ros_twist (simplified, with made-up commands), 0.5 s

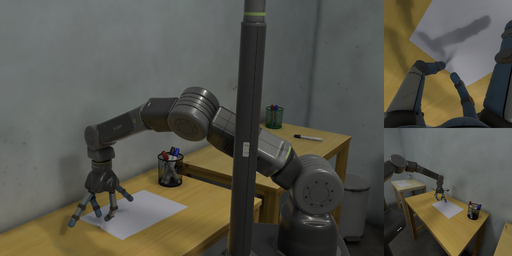R 212 576 789, 0 0 -100, -54 -84 0, 20, tips 0 -18 146, 115 0 129, 0 18 146, -115 0 129. Camera -1017 188 1433, 96 10 -28, 11 -99 3

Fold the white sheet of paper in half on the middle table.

twist: {linear: {x: -0.012, y: 0.007, z: -0.026}, angular: {x: 0.00, y: 0.00, z: 0.00}}
gripper: {position: 0.020}
thumb: {thumb_x: 0.000, thumb_y: 0.000, thumb_z: 0.000}
index: {index_x: 0.000, index_y: 0.000, index_z: 0.000}
middle: {middle_x: 0.000, middle_y: 0.000, middle_z: 0.000}
ring: {ring_x: 0.000, ring_y: 0.000, ring_z: 0.000}
